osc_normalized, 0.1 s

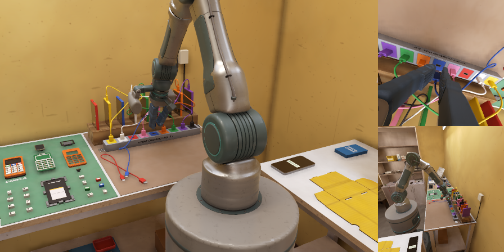R 541 189 77, 28 15 -95, -41 91 3, 14. Base. Camera -764 212 622, 91 -11 -39, -11 -99 3

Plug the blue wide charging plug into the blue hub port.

[0.002, -0.001, -0.002, 0.002, -0.009, -0.001, 1.00, 0.000, 0.000, 0.000]
